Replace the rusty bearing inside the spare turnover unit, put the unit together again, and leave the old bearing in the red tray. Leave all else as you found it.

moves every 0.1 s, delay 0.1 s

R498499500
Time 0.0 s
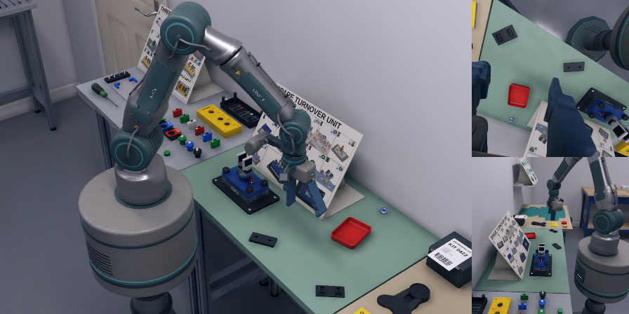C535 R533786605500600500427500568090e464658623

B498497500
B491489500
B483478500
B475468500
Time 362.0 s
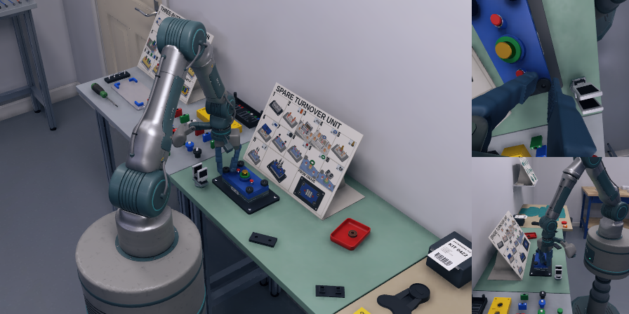C535 R482818689499600499402499519023e460675642

R503499504501559498500
R504499503501559498500
R505499502500559498500
R506499501500559498500
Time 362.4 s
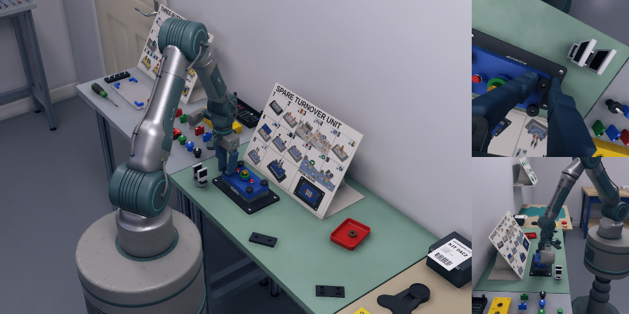C535 R483818691499600500453499588023e461675642

R506499499499559498500
R506499498499560499500
R506499497499560499500
R505499495498559499500
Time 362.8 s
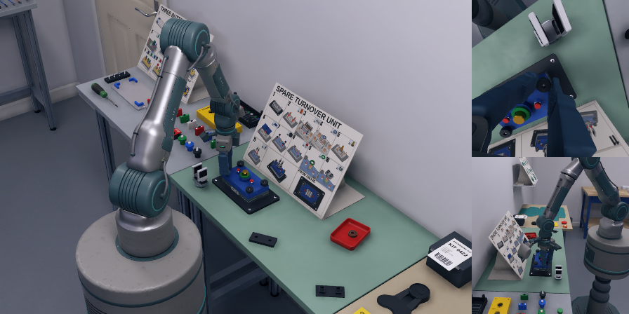C535 R486818691499600501540499592023e462676642

R504499494498559499500
R503499493498560500500
R502499493499556500500
R500499495499534500500
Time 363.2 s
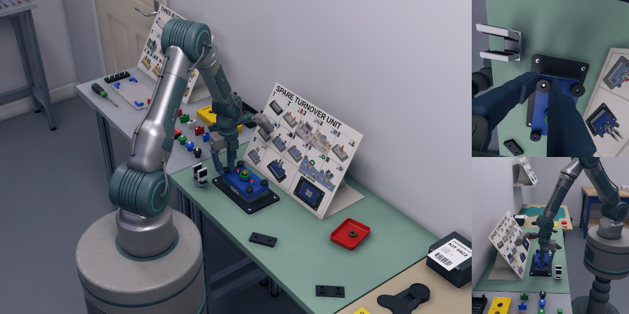C535 R487818690500600501596499528023e462675641

R499499497499512500500
hold
hold
R500499498499500501510
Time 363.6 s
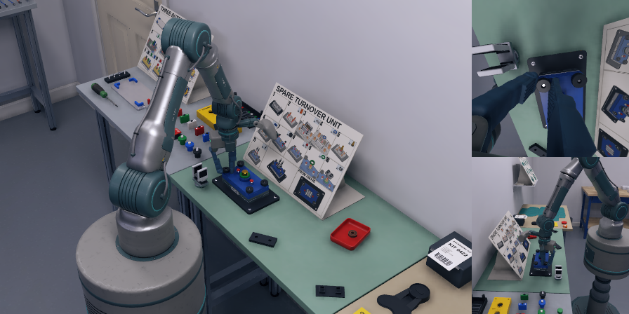C535 R488818689501600501598499518023e462675641

R501498499499496501506
R500497502500475501500
R499495504500452501500
R497495505500441500500
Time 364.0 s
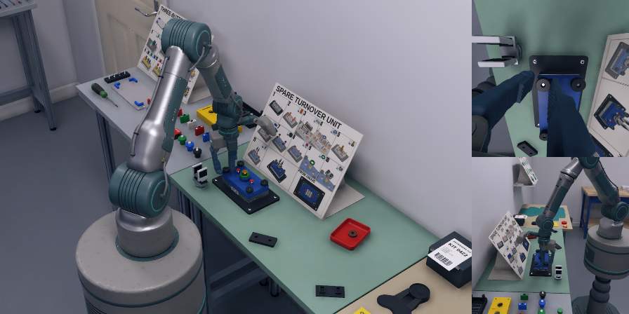C535 R487818690500600500586500551029e462675641

R495495505500440500500
R493495503500440501500
R493495501500440501500
R493496500501440501500
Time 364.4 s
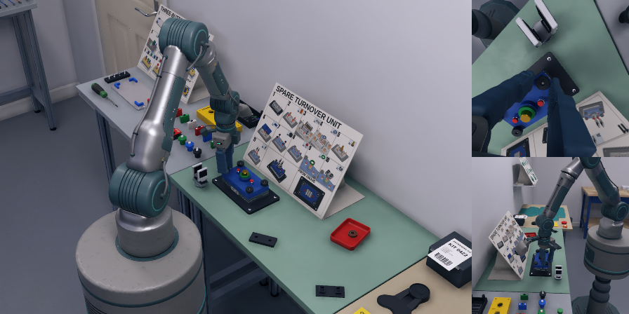C535 R485816692500600499513501599029e460675641

R492498499501441501500
R492498497500441501500
R493498495500440501500
R495499493500440501500
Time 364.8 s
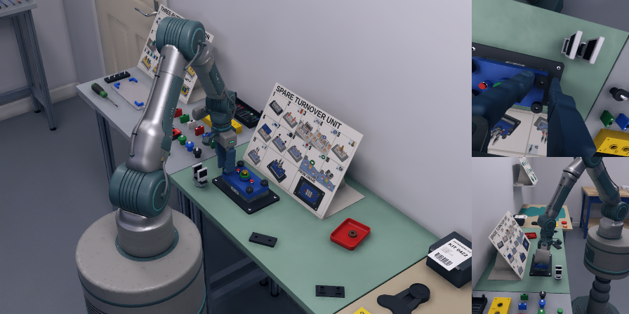C535 R482816691500600500431500572029e459674641

R496499492500441501500
R497499491500441501500
R499499490500441500500
R501499490500440500500
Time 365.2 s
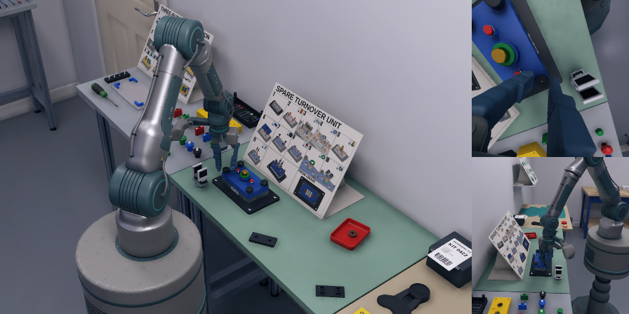C535 R480816688500600500400500491029e458672639

R503498491500440501500
R505498493500441501500
R507499494500441500500
R507502496500440499500
